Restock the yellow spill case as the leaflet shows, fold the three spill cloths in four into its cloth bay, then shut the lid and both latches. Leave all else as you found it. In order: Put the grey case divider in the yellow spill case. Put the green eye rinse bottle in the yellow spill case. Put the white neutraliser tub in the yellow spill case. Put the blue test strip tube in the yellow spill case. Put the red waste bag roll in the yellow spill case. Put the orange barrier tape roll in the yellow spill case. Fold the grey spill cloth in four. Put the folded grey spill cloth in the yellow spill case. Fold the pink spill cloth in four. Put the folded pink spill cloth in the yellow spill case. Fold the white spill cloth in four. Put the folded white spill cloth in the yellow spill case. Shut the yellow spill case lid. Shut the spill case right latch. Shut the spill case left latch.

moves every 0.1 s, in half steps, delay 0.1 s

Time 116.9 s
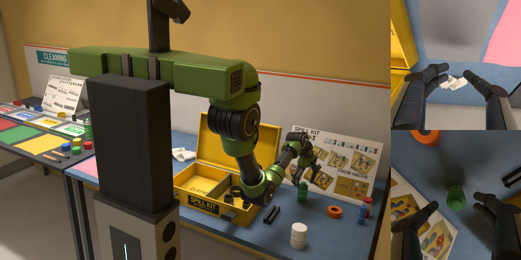C522 R624705588500600500409500458066t500458645i512541646m488541646e555667515 L443672655510598515416500555026t500522646i512479647m488479647e441673572

R499534497
R498520499
hold
hold
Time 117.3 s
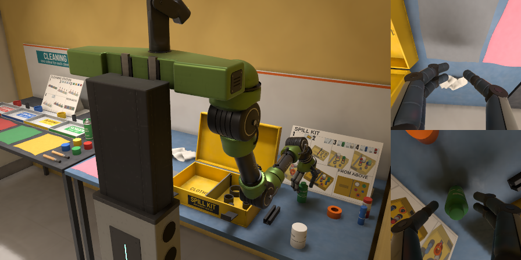C522 R624709588500600500409500458066t500458645i512541646m488541646e555668514 L443672655510598515416500555026t500522646i512479647m488479647e441673572

R499500497
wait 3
Rt500505500i500496500m500496500
Ri500495500m500495500
Rt500505500i500495500m500495500
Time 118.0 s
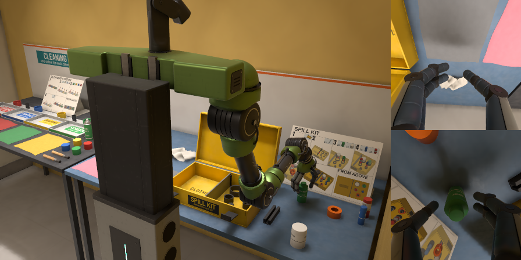C522 R624709588500600500409500458062t500460645i512539647m488539647e555668514 L443672655510598515416500555026t500522646i512479647m488479647e441673572

Rt500505500i500495500m500495500
Rt500505500i500495500m500495500
Rt500505500i500495500m500495500
Rt500505500i500495500m500495500
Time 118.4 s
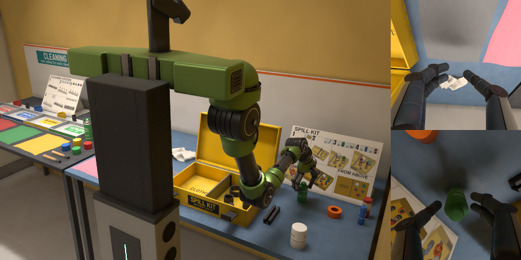C522 R624709588500600500409500458051t500466645i512534647m488534647e555668514 L443672655510598515416500555026t500522646i512479647m488479647e441673572

Rt500504500i500495500m500495500
Rt500504500i500495500m500495500
Rt500504500i500495500m500495500
Rt500504500i500495500m500495500
